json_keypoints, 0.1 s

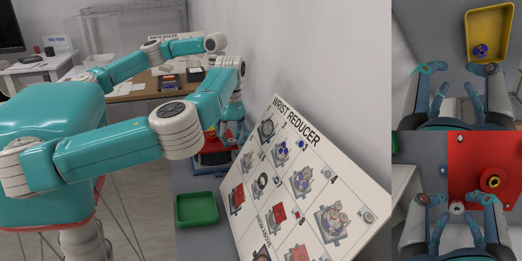R 527 -52 96, 0 1 -100, 68 73 0, 43, tips 0 -28 123, 28 0 123, 0 29 123, -28 0 123. L 548 270 111, 0 0 -100, -81 -58 0, 44, tips 0 29 123, 29 0 123, 0 -29 123, -29 0 123. Base. Camera 363 -820 510, 7 90 -43, 99 -11 -8
{"right": {"points": [527.9, -52.5, 216.2, 505.9, -74.8, 96.2, 549.0, -28.7, 96.3], "thumb": [0.0, -28.0, 122.7], "index": [28.5, 0.0, 123.0], "middle": [0.0, 28.5, 123.0], "ring": [-28.1, 0.0, 123.0]}, "left": {"points": [547.6, 269.7, 231.2, 521.6, 251.2, 111.2, 573.7, 288.4, 111.3], "thumb": [0.0, 28.7, 122.8], "index": [29.1, 0.0, 122.8], "middle": [0.0, -28.8, 123.0], "ring": [-29.2, 0.0, 123.3]}, "base": [0.0, 0.0, 0.000]}

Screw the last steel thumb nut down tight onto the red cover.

{"right": {"points": [528.9, -52.4, 215.2, 510.0, -71.4, 95.1, 546.9, -32.1, 95.2], "thumb": [0.0, -21.0, 122.7], "index": [20.5, 0.0, 123.0], "middle": [0.0, 20.5, 123.0], "ring": [-20.1, 0.0, 123.0]}, "left": {"points": [547.6, 269.7, 231.2, 521.3, 250.9, 111.2, 574.0, 288.5, 111.3], "thumb": [0.0, 28.8, 122.8], "index": [28.5, 0.0, 122.7], "middle": [0.0, -29.4, 122.2], "ring": [-29.0, 0.0, 123.4]}, "base": [0.2, 0.0, 0.000]}
